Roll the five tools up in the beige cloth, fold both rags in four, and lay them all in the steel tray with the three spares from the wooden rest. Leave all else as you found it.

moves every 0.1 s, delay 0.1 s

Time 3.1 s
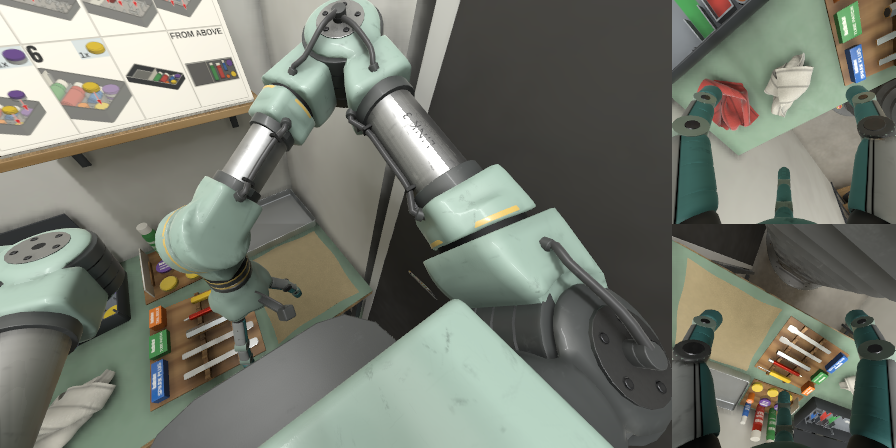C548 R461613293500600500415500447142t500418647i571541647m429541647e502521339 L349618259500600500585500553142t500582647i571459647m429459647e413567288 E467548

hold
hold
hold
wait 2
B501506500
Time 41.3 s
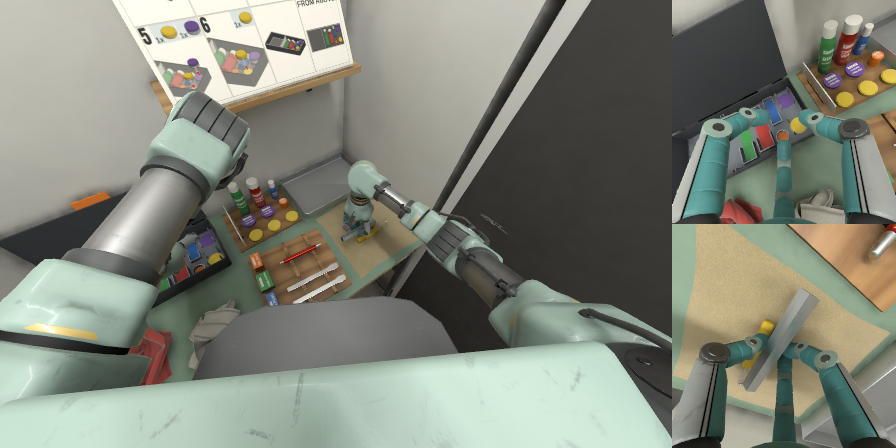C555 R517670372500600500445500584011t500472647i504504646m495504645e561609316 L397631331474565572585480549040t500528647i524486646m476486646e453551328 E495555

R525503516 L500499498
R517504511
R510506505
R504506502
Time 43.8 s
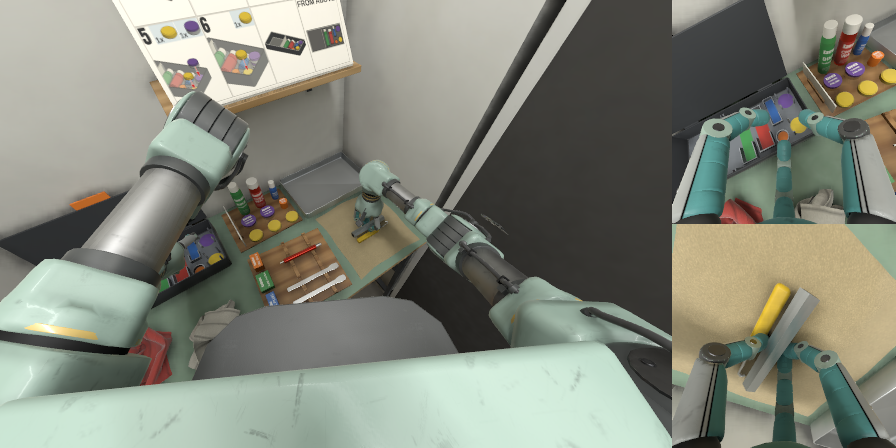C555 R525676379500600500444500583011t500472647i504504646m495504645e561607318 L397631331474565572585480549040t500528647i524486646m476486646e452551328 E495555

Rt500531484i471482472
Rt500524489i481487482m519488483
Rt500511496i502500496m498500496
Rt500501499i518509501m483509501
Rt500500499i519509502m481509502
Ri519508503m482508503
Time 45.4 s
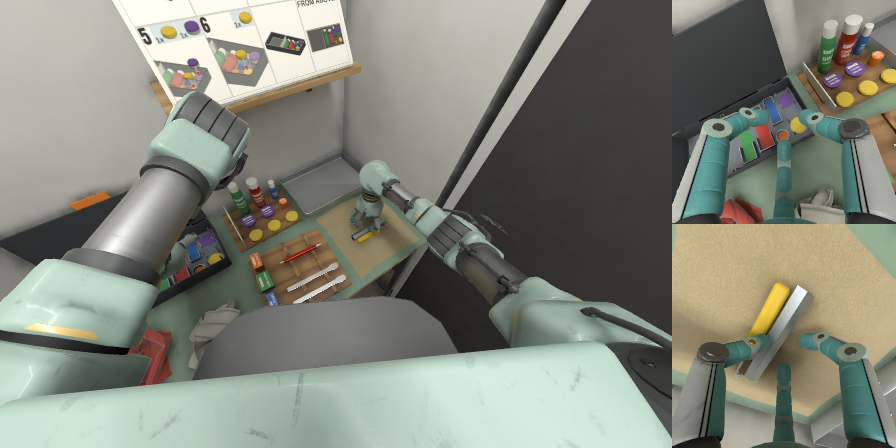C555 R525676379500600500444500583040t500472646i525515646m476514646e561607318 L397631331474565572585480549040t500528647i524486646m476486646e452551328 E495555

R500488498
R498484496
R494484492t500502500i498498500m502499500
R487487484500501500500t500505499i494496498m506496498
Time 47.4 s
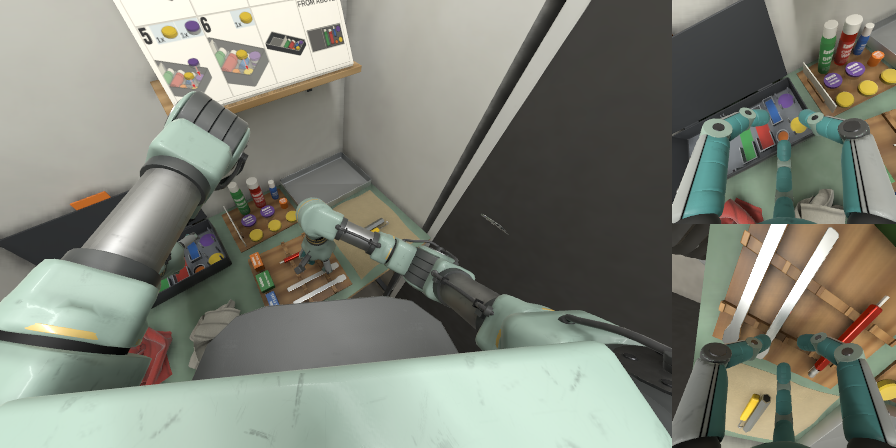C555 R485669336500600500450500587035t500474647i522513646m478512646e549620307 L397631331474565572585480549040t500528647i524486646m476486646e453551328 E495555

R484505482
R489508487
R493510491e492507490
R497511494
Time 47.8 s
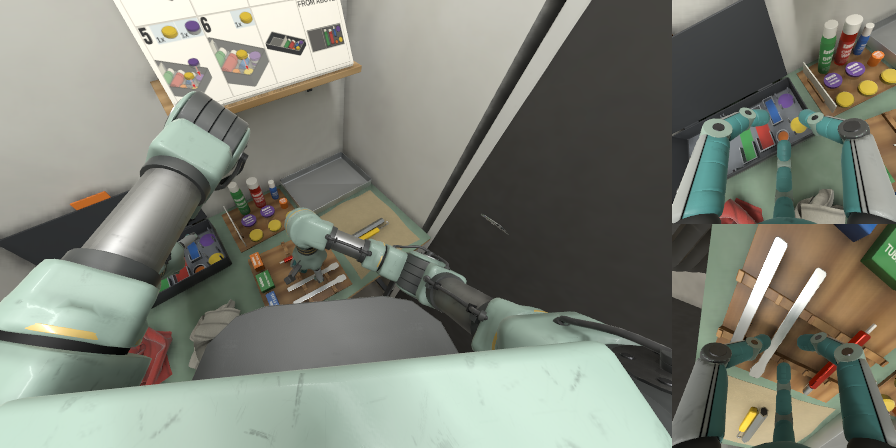C555 R479672331500600500451500587035t500474647i522513646m478512646e544622304 L397631331474565572585480549040t500528647i524486646m476486646e453551328 E495555

R499512497
R500512498
R500513498
R501509499
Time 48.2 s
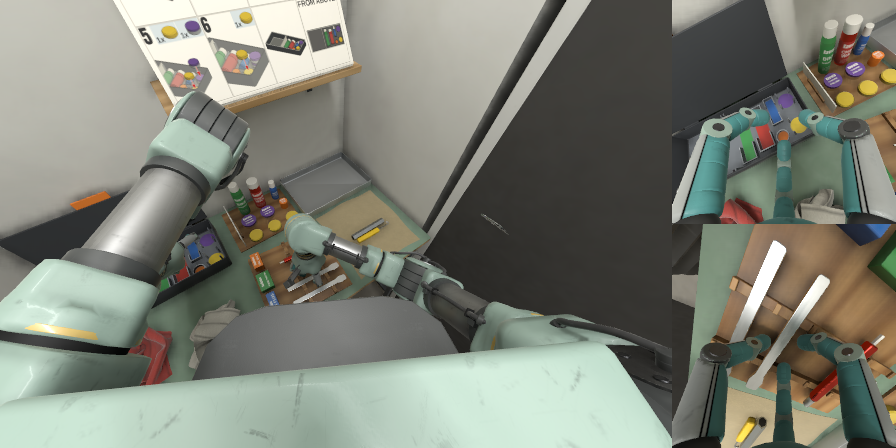C555 R479676330500600500451500587035t500474647i522513646m478512646e543623302 L397631331474565572585480549040t500528647i524486646m476486646e453551328 E495555

hold
hold
hold
Rt500504500i497498500m503499500
Rt500505500m504498500
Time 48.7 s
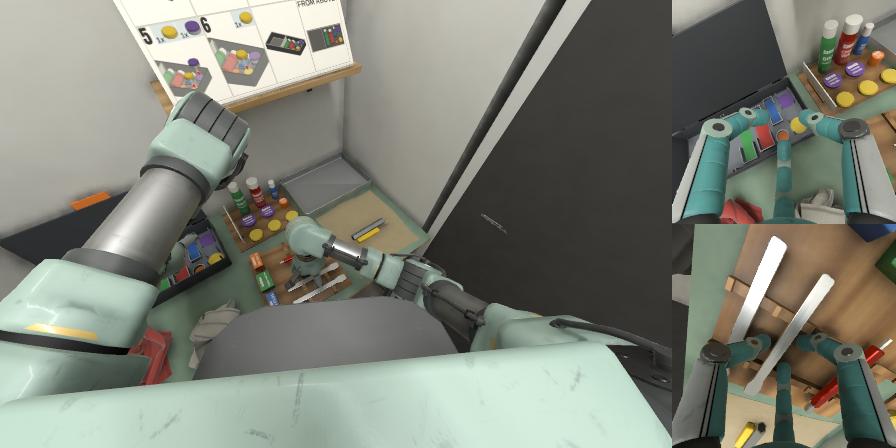C555 R479678330500600500451500587035t500474647i522513646m478512646e543624301 L397631331474565572585480549040t500528647i524486646m476486646e453551328 E495555

Rt500505500i497498500
Rt500505500i496498500m504498500
Rt500501500i496498500m504498500
Ri501500500m504497500
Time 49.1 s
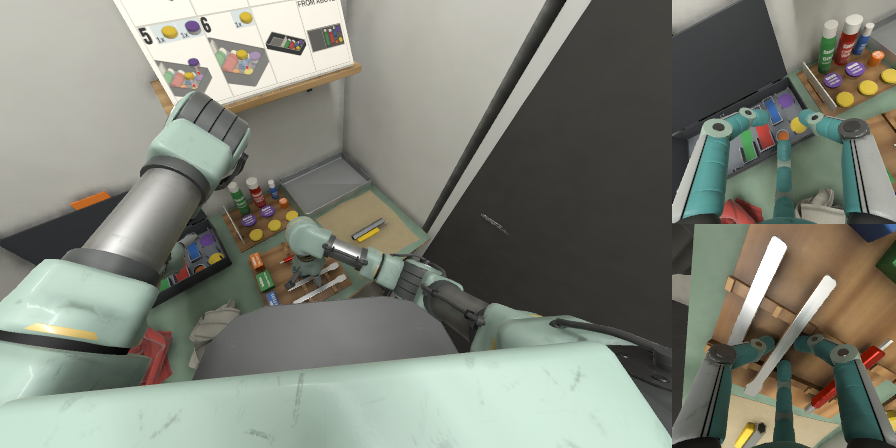C555 R479678330500600500451500587026t500479647i518511646m482511647e543624301 L397631331474565572585480549040t500528647i524486646m476486646e453551328 E495555

Rm504497500
Ri502500500m505497500
Rt500500499m505496499
Rt500502499i499499500m502498499
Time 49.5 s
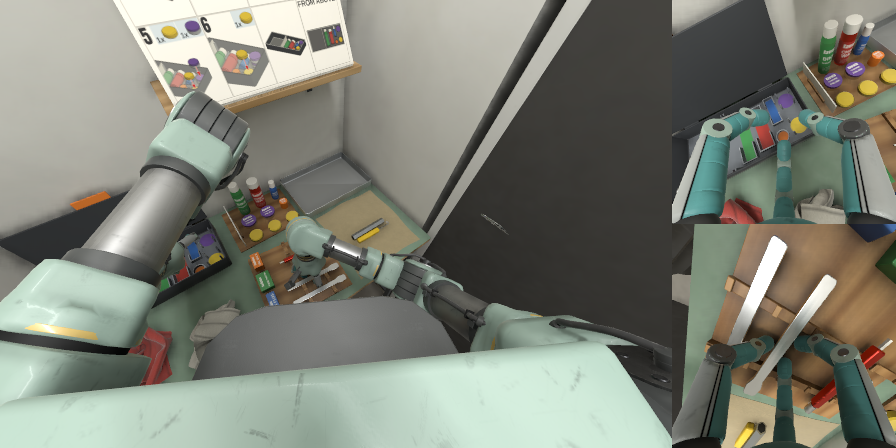C555 R479678330500600500451500587025t500478647i519511646m485510648e543624301 L397631331474565572585480549040t500528647i524486646m476486646e453551328 E495555

Rt500508497i493496497m507495496
Rt500513495i487492494m512492493
Rt500515494i485491492m515490491
Ri489492494m512489492
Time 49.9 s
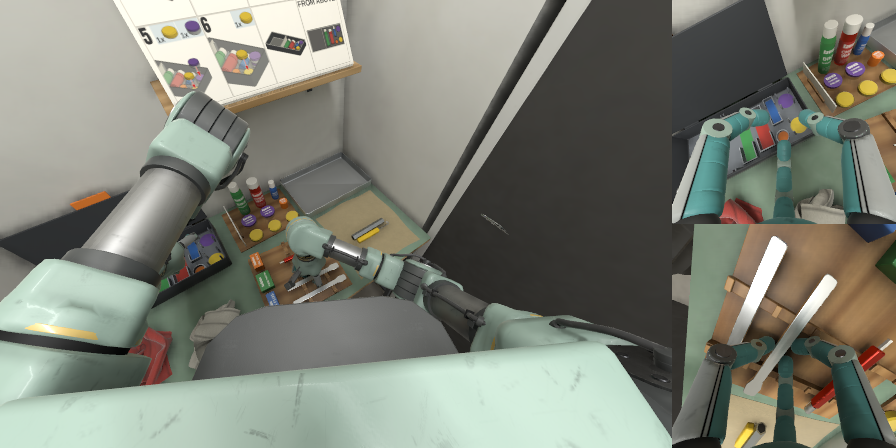C555 R479678330500600500451500587017t500479646i513509644m490509645e543624301 L397631331474565572585480549040t500528647i524486646m476486646e453551328 E495555

Rt500516493i494493496m508488494
Rt500515493i498493498m504488495
hold
Ri498492498m503487495
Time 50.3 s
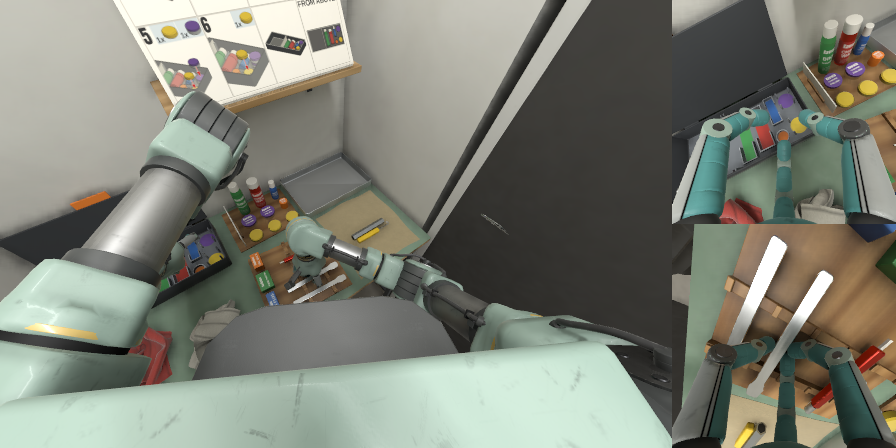C555 R479678330500600500451500587013t500479647i510508643m494509644e543624301 L397631331474565572585480549040t500528647i524486646m476486646e453551328 E495555

hold
Ri499492497m502486495
hold
hold
Rt500516493i500492499m502486496
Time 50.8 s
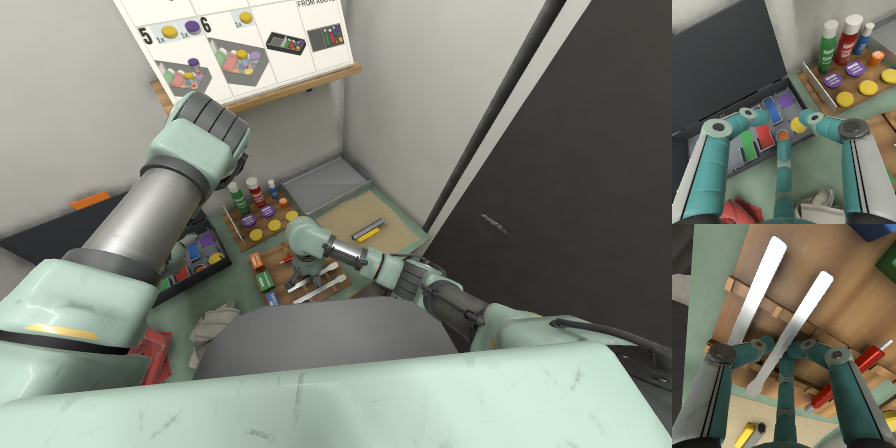C555 R479678330500600500451500587013t500479647i510507643m493508644e543624301 L397631331474565572585480549040t500528647i524486646m476486646e453551328 E495555

hold
R502499499i501492499m501486496
hold
hold
R501499499
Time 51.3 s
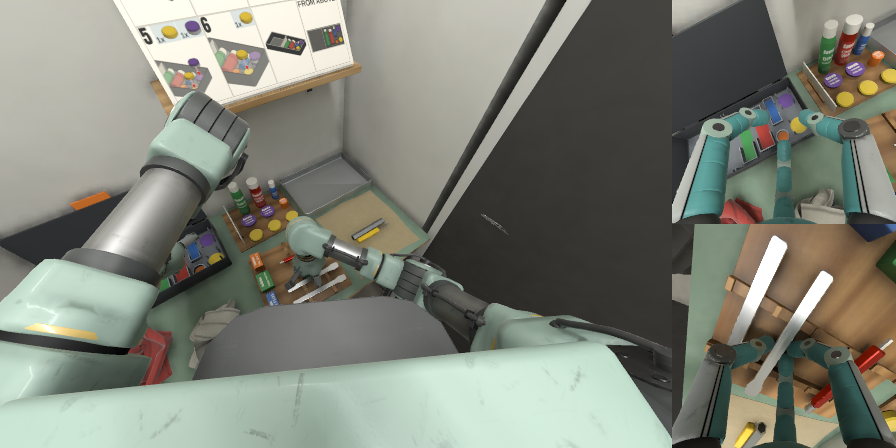C555 R479678330500600500451500587013t500478647i510507643m492507644e543624301 L397631331474565572585480549040t500528647i524486646m476486646e453551328 E495555

Rt500517492i502492499
hold
R501496499
R501491499
R501486500
R500481500
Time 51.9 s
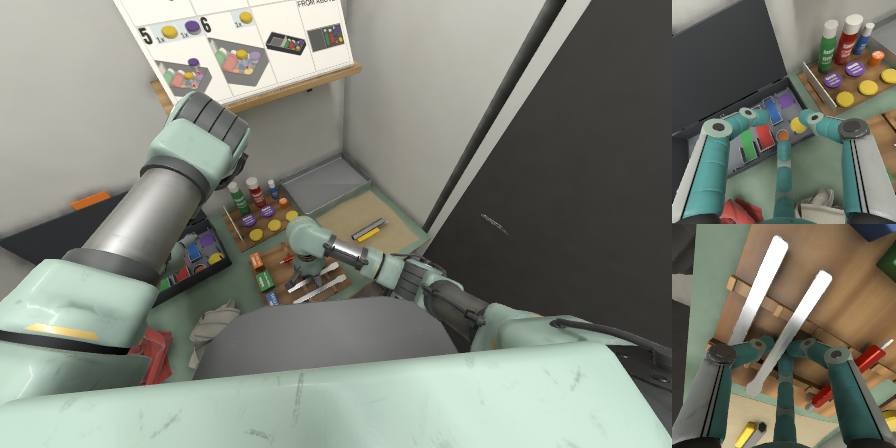C555 R479677330500600500450500587013t500478647i511507644m493507644e543624302 L397631331474565572585480549040t500528647i524486646m476486646e453551328 E495555

R502480501
R505480503
R511484508
R519488515
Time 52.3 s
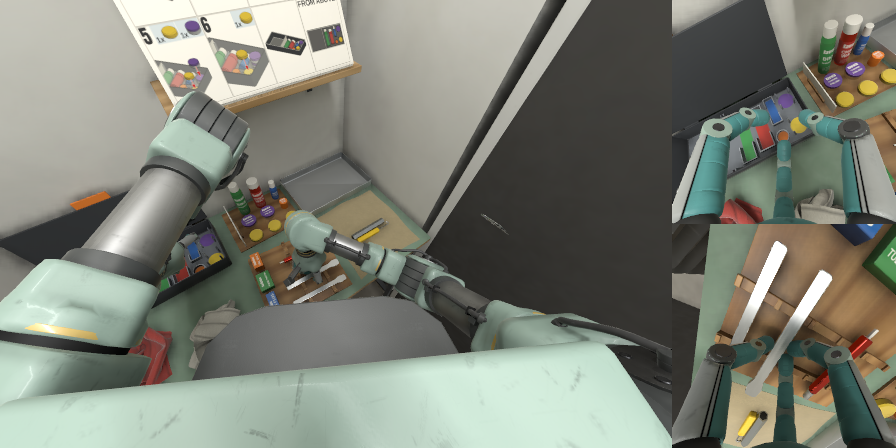C555 R480671331500600500450500587013t500478647i511507644m493507644e545622304 L397631331474565572585480549040t500528647i524486646m476486646e453551328 E495555

R527492521500499500500t500518491m501487496
R533495526
R537497530500498500500
R538498531e523494506
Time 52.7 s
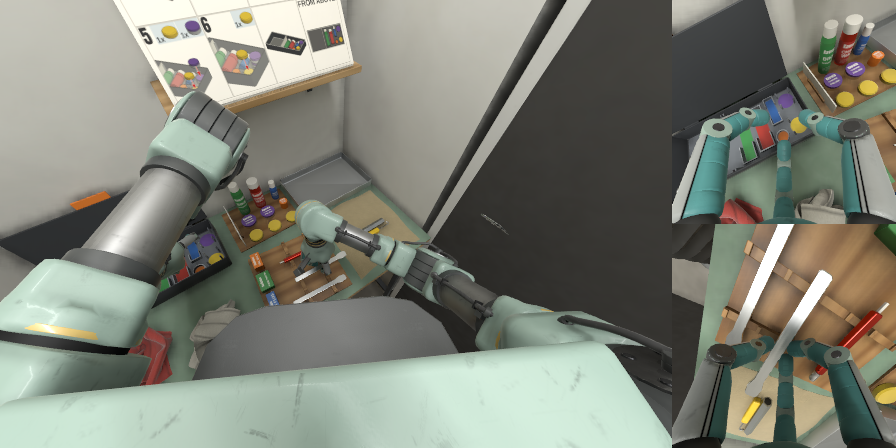C555 R487669337500600500450500587013t500478647i511507644m493507644e550620306 L397631331474565572585480549040t500528647i524486646m476486646e453551328 E495555

R538498532500498500500
R539498532501498500500
R539498532501498500500
R539498532
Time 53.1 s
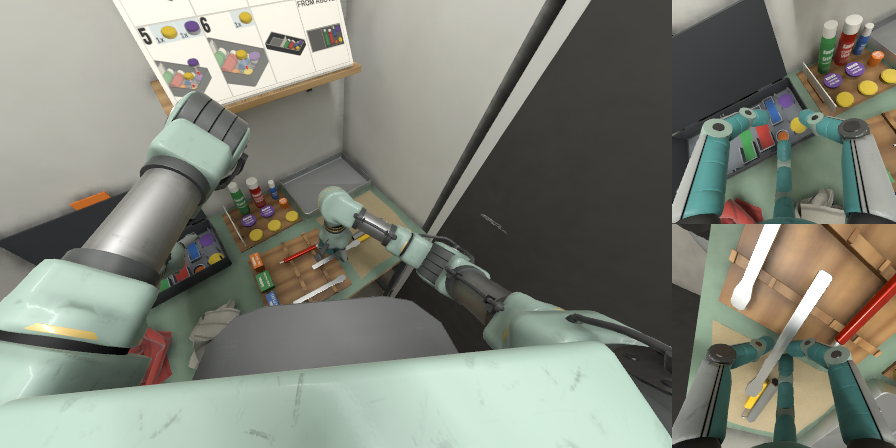C555 R499669347500600500448500585013t500478647i511507644m493507644e557618308 L397631331474565572585480549040t500528647i524486646m476486646e453551328 E495555

R539499532500498500500
R539498532
R539498532500498500500
R538498531
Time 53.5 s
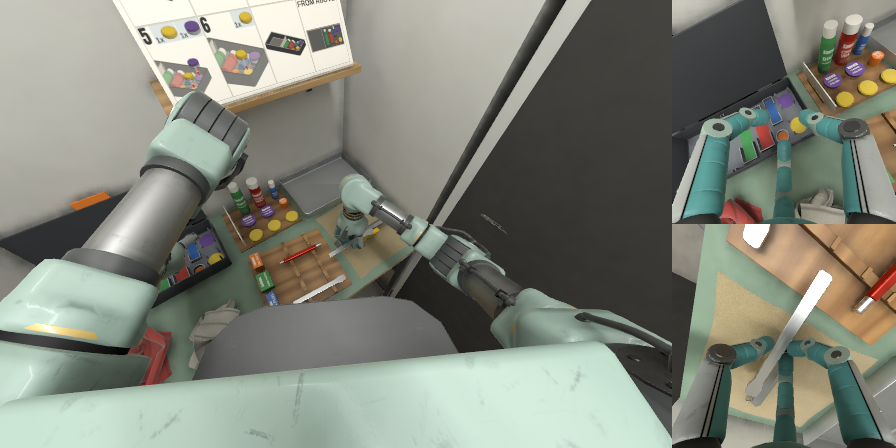C555 R512669358500600500446500584013t500478647i511507644m493507644e564615311 L397631331474565572585480549040t500528647i524486646m476486646e453551328 E495555

R537499530501498500500
R534500528501498500500
R528502522
R520503516
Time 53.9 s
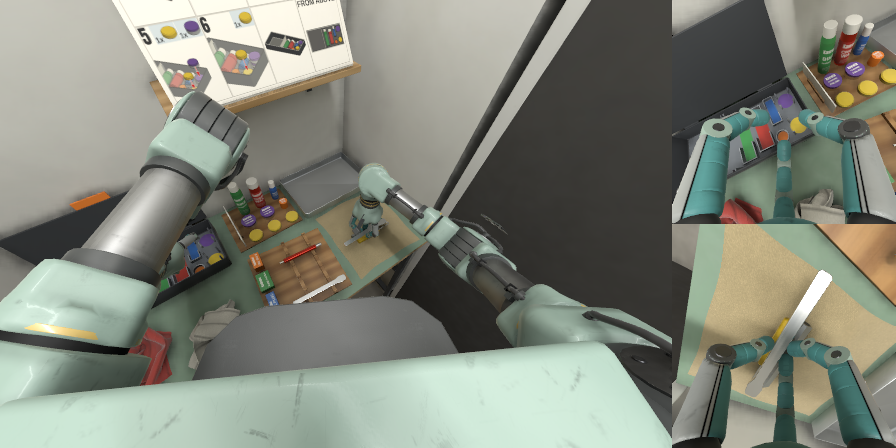C555 R524670368500600500445500583013t500478647i511507644m493507644e568611313 L397631331474565572585480549040t500528647i524486646m476486646e452551328 E495555

R512505509
R506507504
R502507501
hold
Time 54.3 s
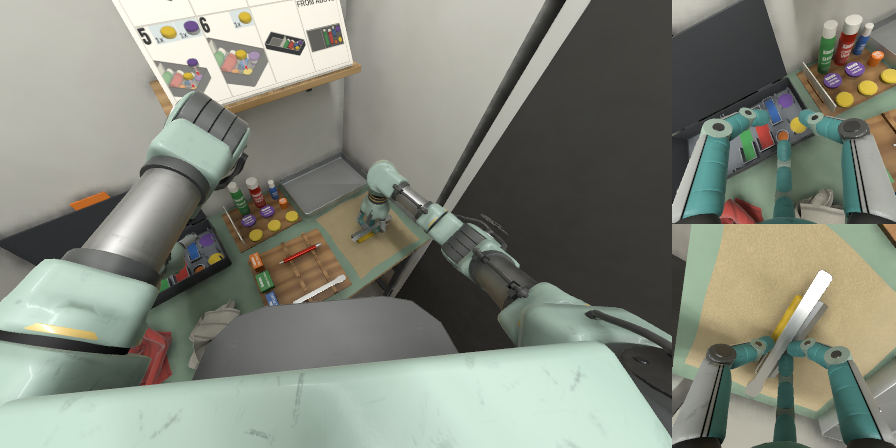C555 R529672373499600500444500583013t500478647i511507644m493507644e569610314 L397631331473565572585480549040t500528647i524486646m476486646e452551328 E495555

hold
hold
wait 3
R499497498
hold
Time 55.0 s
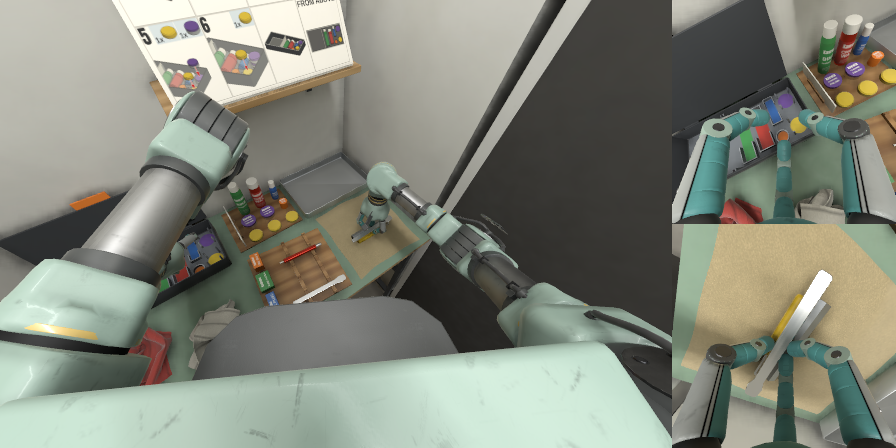C555 R529673373500600500444500583013t500478647i511507644m493507644e568610314 L397631331473565572585480549040t500528647i524486646m476486646e452551328 E495555

hold
hold
R500500499
R500502499500501500500
R500504498
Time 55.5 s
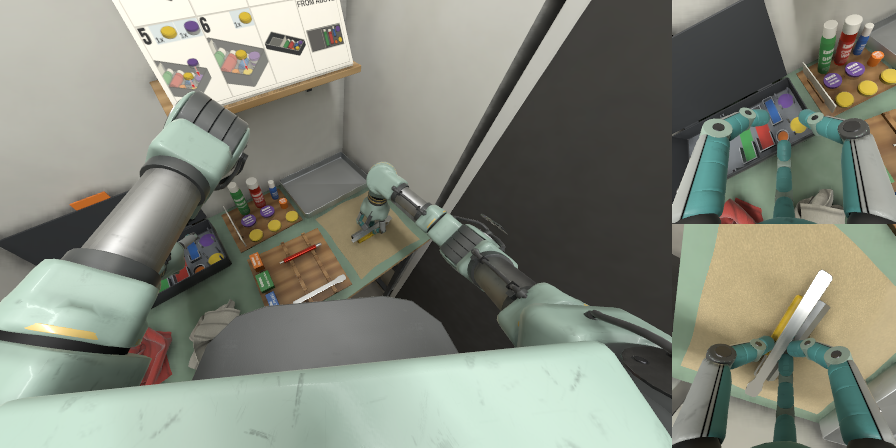C555 R529674373500600500444500583013t500478647i511507644m493507644e568610314 L397631331473565572585480549040t500528647i524486646m476486646e452551328 E495555

R500504498
R500502498500501500500
hold
hold
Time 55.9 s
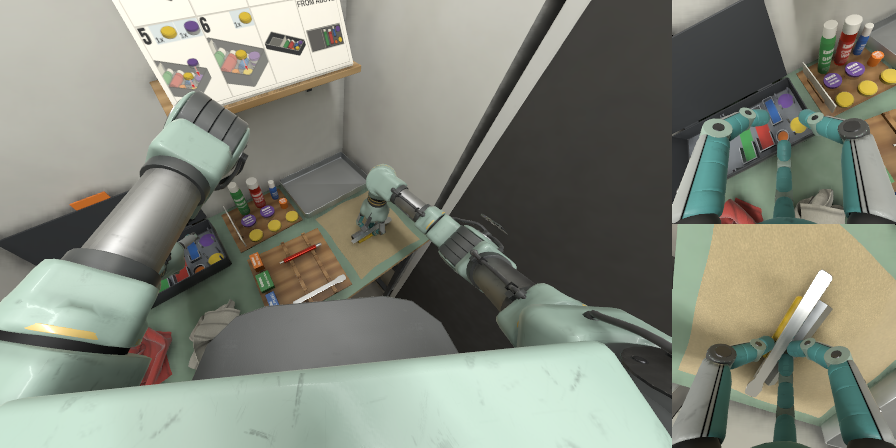C555 R529675373500600500445500584013t500478647i511507644m493507644e568611313 L397631331474565572585480549040t500528647i524486646m476486646e452551328 E495555

hold
R500498499t500509496i500497499m501495498
Rt500499500i499500500m501500500
Rt500499500i501501500m499501500
Rt500498500i503501500m497501500
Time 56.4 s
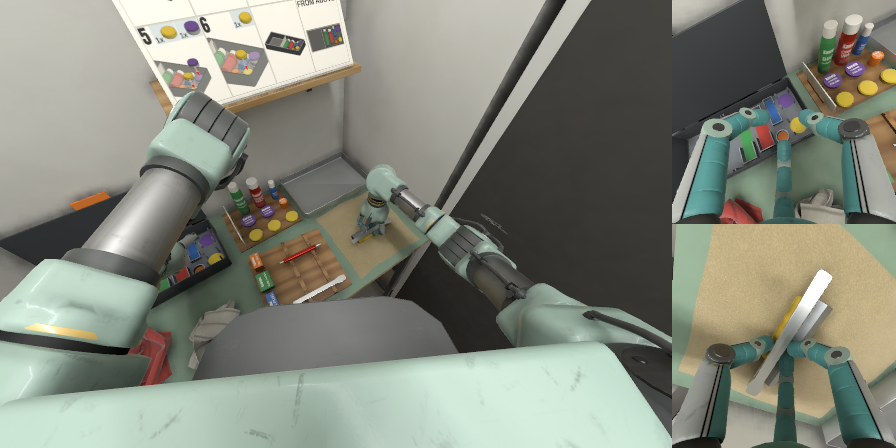C555 R529675373499600500445500584016t500476647i510508644m493508645e568611313 L397631331473565572585480549040t500528647i524486646m476486646e452551328 E495555

Rt500497499i505502500m496501500
Rt500498500i505502501m493503501
Rt500501500i506503502m491503502
Rt500502500i505502502m491503501
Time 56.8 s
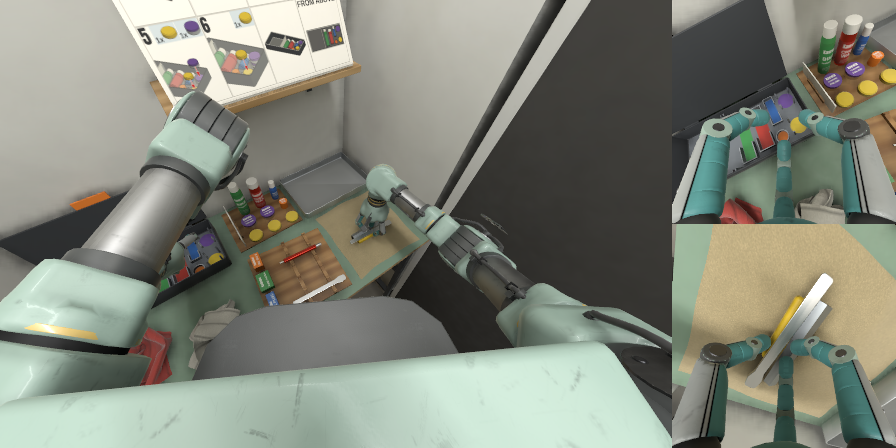C555 R529675373499600500445500584023t500474647i515509644m488510645e568611313 L397631331473565572585480549040t500528647i524486646m476486646e452551328 E495555

Ri505502502m494502501
Rm496501501
Ri502501501
hold
Rm499500500
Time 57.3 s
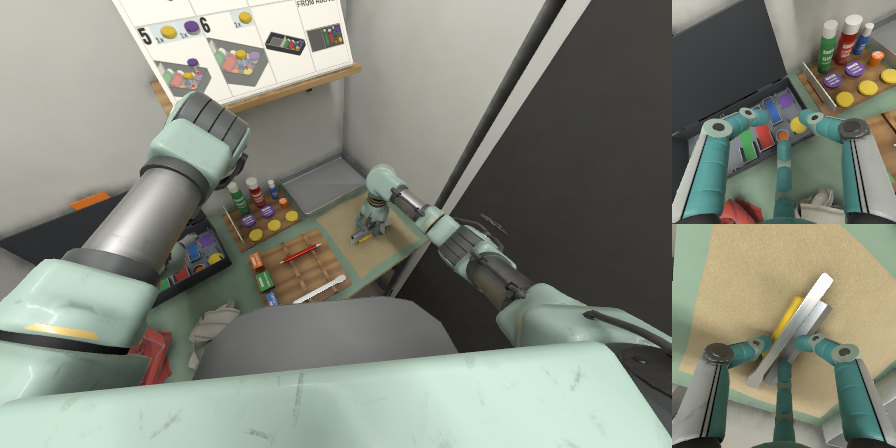C555 R529675373499600500445500584031t500476647i520512647m479512647e568611313 L397631331474565572585480549040t500528647i524486646m476486646e452551328 E495555

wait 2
R500494498
R500489498
R498486496
R494487492t500498500i502501500m498501500
R487489483
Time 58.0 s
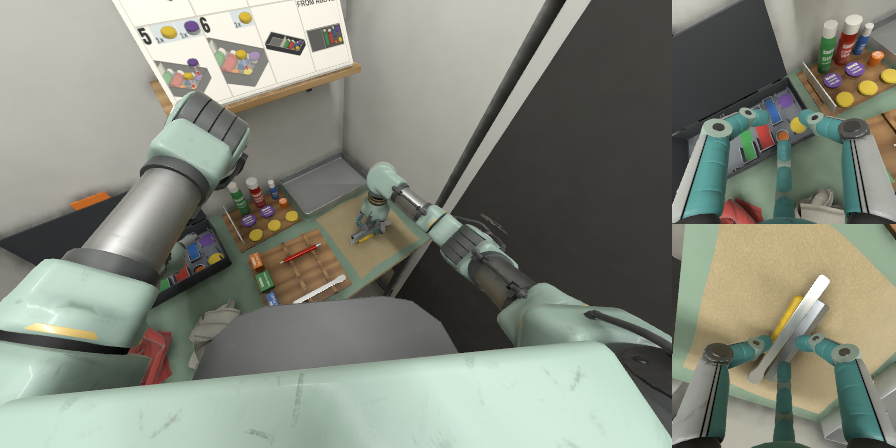C555 R529672373499600500445499584031t500476647i520512647m479512647e569610314 L397631331474565572585480549040t500528647i524486646m476486646e452551328 E495555

R481492475500501499500
R474494467i501501500
R470495462500502500500e492514489
R467496459
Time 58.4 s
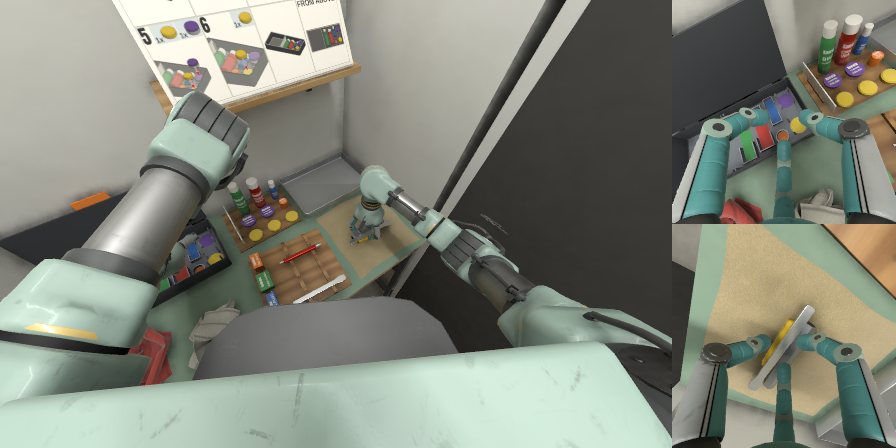C555 R522670365500600500446500584035t500474647i522513647m478513647e569612312 L397631331473565572585480549040t500528647i524486646m476486646e452551328 E495555

R466497458
R466497458500501500500
R466497458
R467497458499502500500
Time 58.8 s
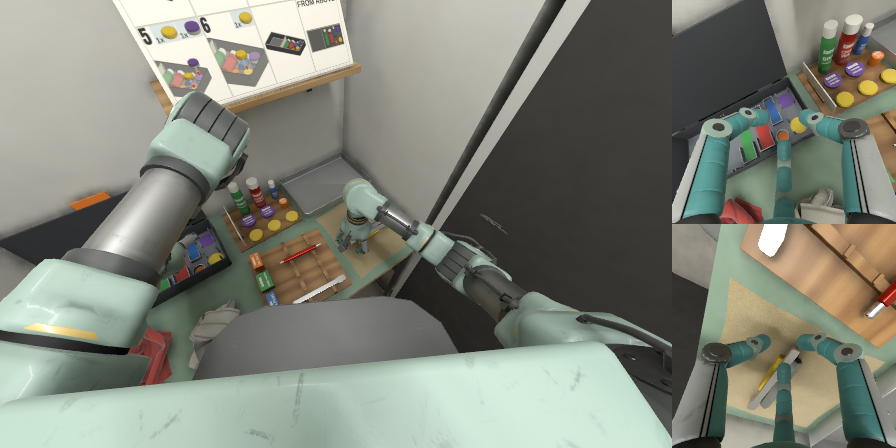C555 R510669350500600501447499585036t500474647i522513647m477513647e566618307 L397631331473565572585480549040t500528647i524486646m476486646e452551328 E495555

R466497458
R466497458
R467498458500501500500
R468498459500502500500e479510492
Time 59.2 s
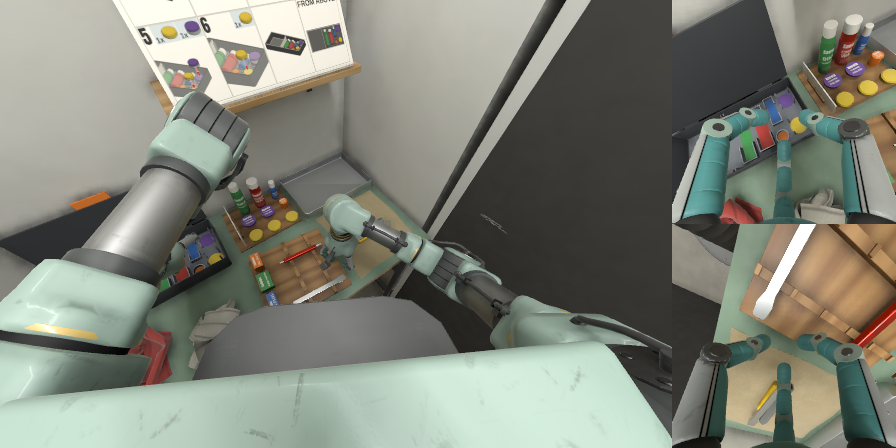C555 R500669338500600500449500586036t500474647i522513647m477513647e562620305 L397631331474565572585480549040t500528647i524486646m476486646e453551328 E495555

R470498462
R473500466
R477501470500501500500
R481504475
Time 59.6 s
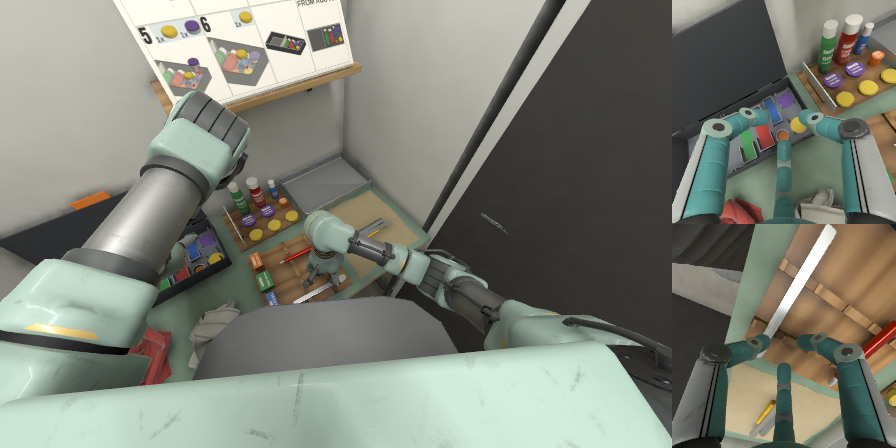C555 R490669327500600500450500587036t500474647i522513647m477513647e556623303 L397631331474565572585480549040t500528647i524486646m476486646e453551328 E495555

R485506480
R489508486
R493510490
R497511494
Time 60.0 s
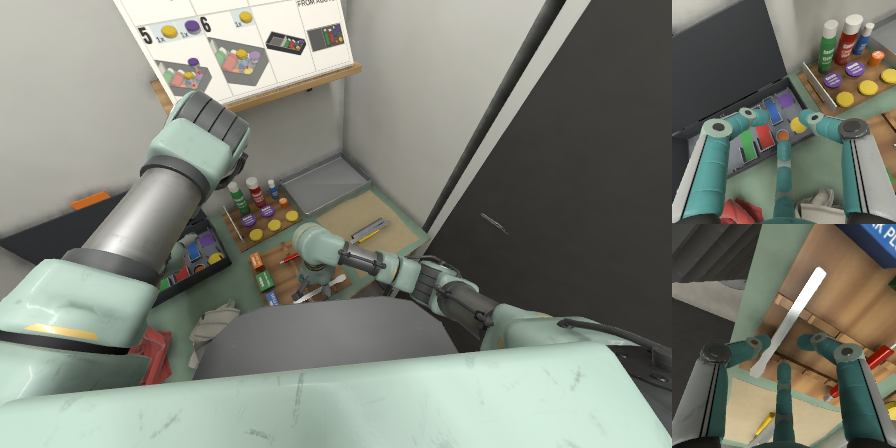C555 R485672320500600500451500587036t500474647i522513647m477513647e551625300 L397631331474565572585480549040t500528647i524486646m476486646e453551329 E495555

R499512497
R500513499
R500512499
R501509499
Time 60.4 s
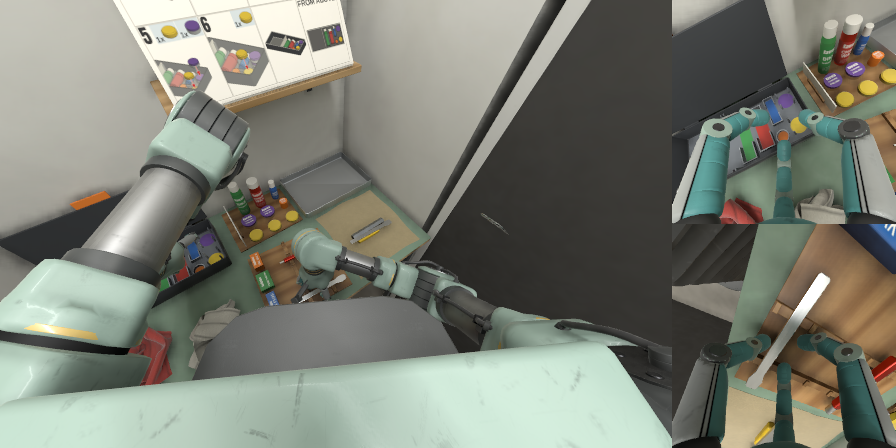C555 R485676320500600500451500587036t500474647i522513647m477513647e551626298 L397631332474565572585480549040t500528647i524486646m476486646e453551329 E495555

R501504499
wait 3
Ri501500500
hold
R501499499
hold
hold
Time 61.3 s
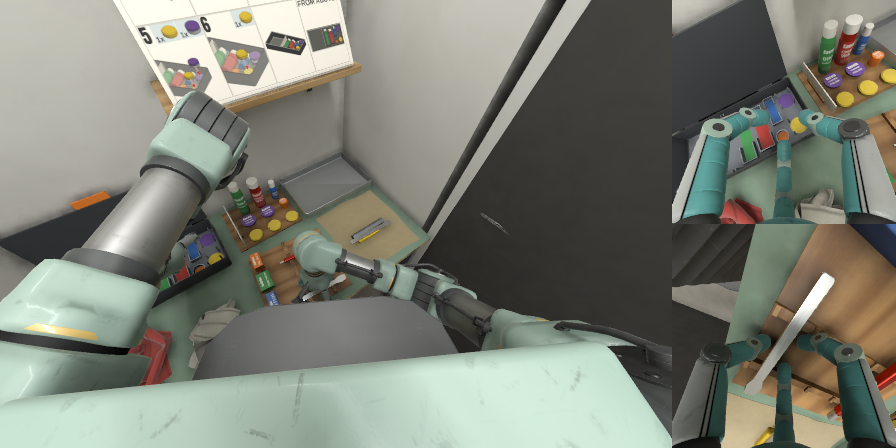C555 R485678320500600500451500587036t500474647i522513646m477513647e551627297 L397631332474565572585480549040t500528647i524486646m476486646e453551329 E495555

Rt500505500i497498500m504497500
hold
Rt500505500i496498500m505497500
Rt500506500i496498500m505497500
Rt500501500i496498500m505497500
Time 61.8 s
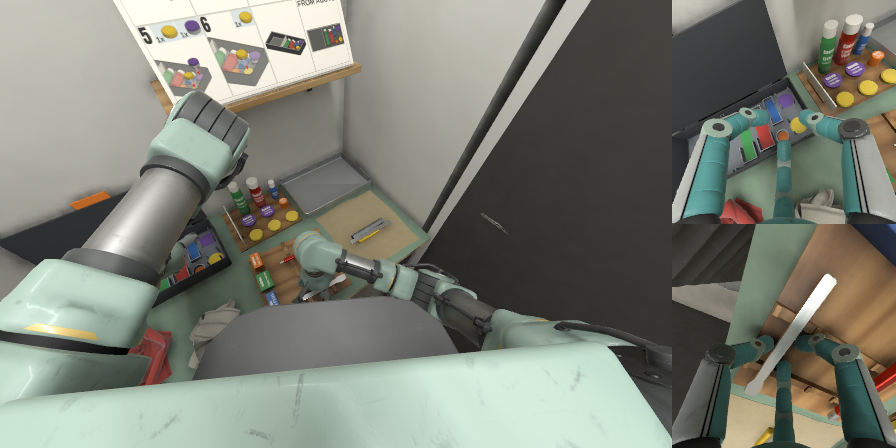C555 R485678320500600500451500587028t500478647i519511646m481511647e551627297 L397631332474565572585480549040t500528647i524486646m476486646e453551329 E495555

Ri496497500m505497499
Rt500505498i497497499m504497498
Rt500511496i493495496m509494495
Rt500516493i488492492m513491492
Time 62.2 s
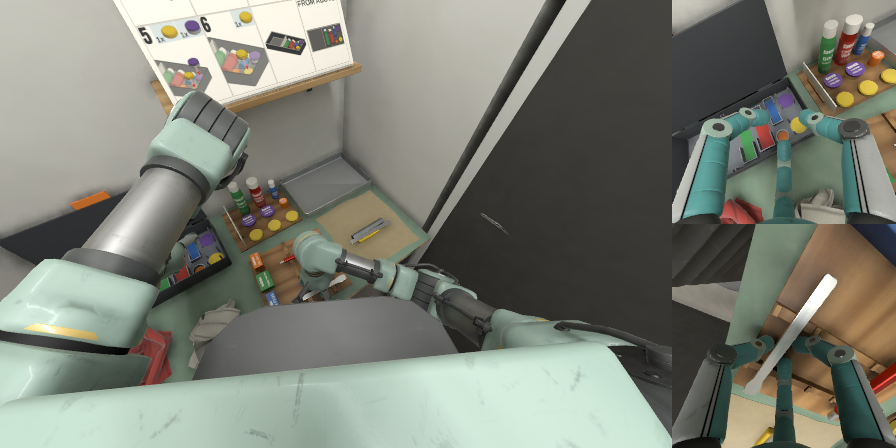C555 R485678320500600500451500587023t500478647i516510647m484510647e551627297 L397631332474565572585480549040t500528647i524486646m476486646e453551329 E495555

Rt500516493i487490492m513490492
Rt500516493m510489493
Ri492492495m510490493
Rt500515493m508490494
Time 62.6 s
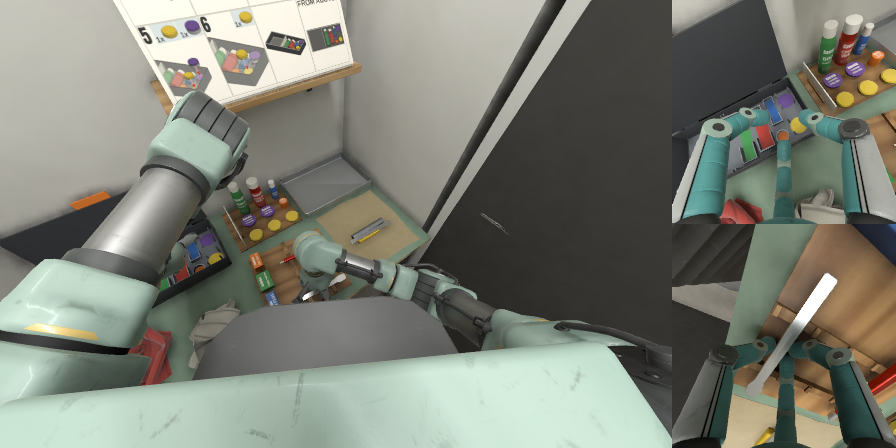C555 R485678320500600500451500587014t500480647i510509643m491510644e551627297 L397631332474565572585480549040t500528647i524486646m476486646e453551328 E495555

Ri494492496
hold
Ri495491496m506489495
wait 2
R501494500i496491496m505489495
R501489500e499498502
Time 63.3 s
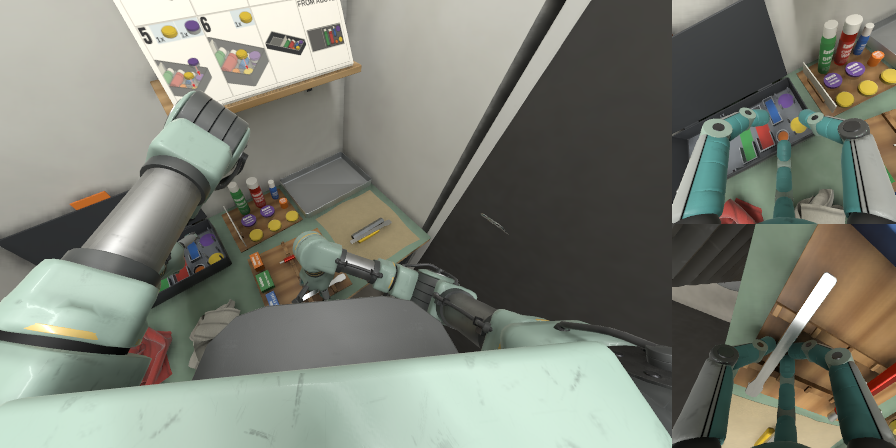C555 R485678320500600500451500587013t500480647i509509643m492509644e551627297 L397631331474565572585480549040t500528647i524486646m476486646e453551328 E495555

R501483500i496490496m504488495
R500480499
R503480502
R507482506
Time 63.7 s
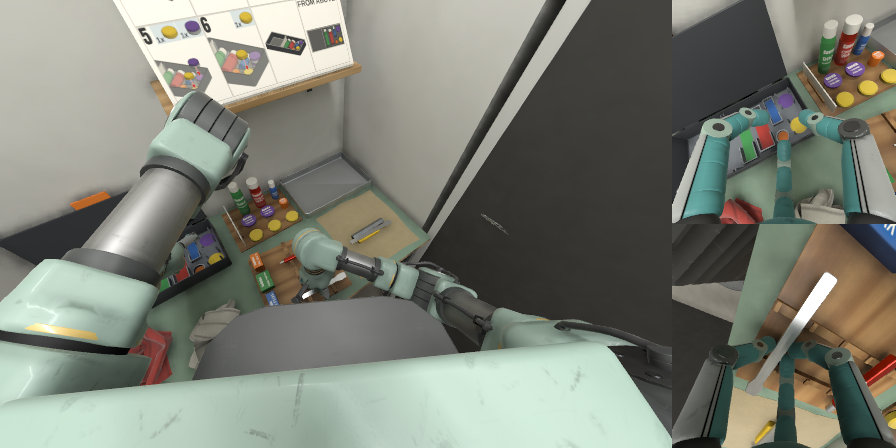C555 R485674320500600500451500587013t500480647i509509643m492509644e551627298 L397631331474565572585480549040t500528647i524486646m476486646e453551328 E495555

R514486514
R520489522500499500500t500517492i497490497m504488496
R526494530
R531496535500498500500e519493508
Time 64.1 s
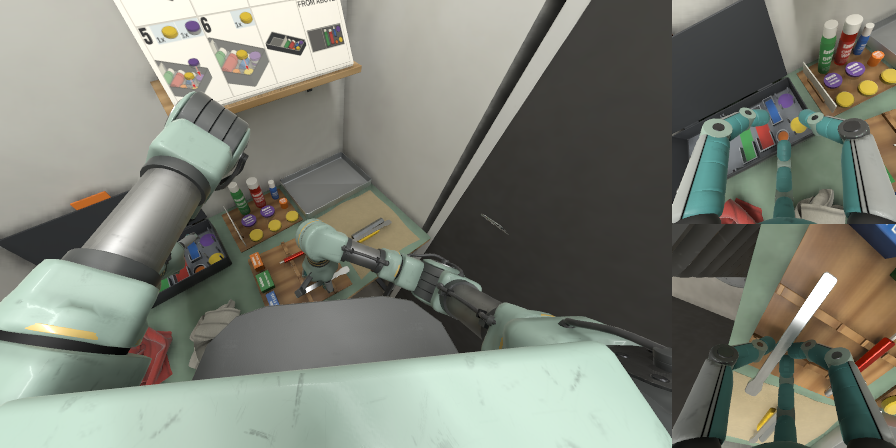C555 R488669324500600500450500587013t500480647i509508643m492509644e554624302 L397631332474565572585480549040t500528647i524486646m476486646e453551329 E495555

R533498539
R534499539500498500500
R535499539i498490497m503487496
R535498539500498500500
